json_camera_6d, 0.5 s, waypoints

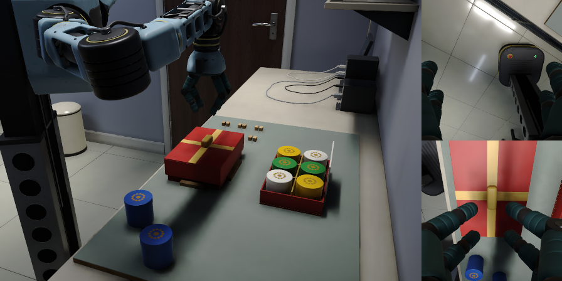R -10 -83 864, 0 90 43, 95 14 -29, 29, tips 18 -22 131, 19 22 131, -19 22 131, -19 -22 131. L -63 -427 1291, 0 90 43, 16 42 -89, 112, tips 19 66 131, 19 -66 131, -19 -66 131, -19 66 131. Base. Camera 475, 0 -90 -43
{"right": {"position": [-0.010, -0.083, 0.864], "rotation": [0.318, -0.408, 0.855, 0.948, 0.136, -0.288], "gripper": 0.029, "thumb": [0.018, -0.022, 0.131], "index": [0.019, 0.022, 0.131], "middle": [-0.019, 0.022, 0.131], "ring": [-0.019, -0.022, 0.131]}, "left": {"position": [-0.063, -0.427, 1.291], "rotation": [0.987, -0.069, 0.148, 0.163, 0.423, -0.891], "gripper": 0.112, "thumb": [0.019, 0.066, 0.131], "index": [0.019, -0.066, 0.131], "middle": [-0.019, -0.066, 0.131], "ring": [-0.019, 0.066, 0.131]}, "base": [0.000, 0.000, 0.000]}

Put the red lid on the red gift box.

{"done": true}
